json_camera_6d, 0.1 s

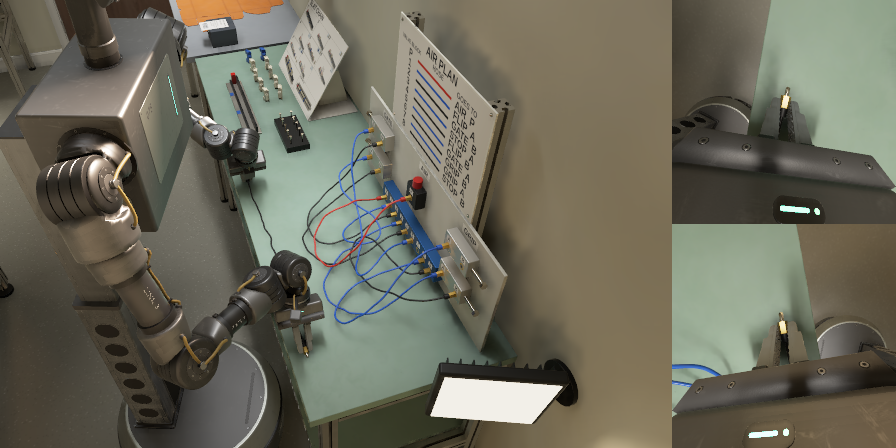R -75 292 1348, 13 92 37, -95 22 -22, 12. L -283 -149 1787, -13 37 92, 95 -23 23, 12. Base. Camera 1177, 0 -70 -71
{"right": {"position": [-0.075, 0.292, 1.348], "rotation": [0.287, 0.324, -0.902, -0.949, 0.223, -0.222], "gripper": 0.012}, "left": {"position": [-0.283, -0.149, 1.787], "rotation": [-0.295, -0.902, 0.316, 0.946, -0.230, 0.227], "gripper": 0.012}, "base": [0.000, 0.000, 0.000]}

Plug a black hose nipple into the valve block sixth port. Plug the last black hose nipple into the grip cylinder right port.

{"right": {"position": [-0.075, 0.285, 1.343], "rotation": [0.302, 0.320, -0.898, -0.944, 0.235, -0.233], "gripper": 0.000}, "left": {"position": [-0.283, -0.156, 1.780], "rotation": [-0.280, -0.902, 0.328, 0.952, -0.216, 0.217], "gripper": 0.000}, "base": [0.000, 0.000, 0.000]}
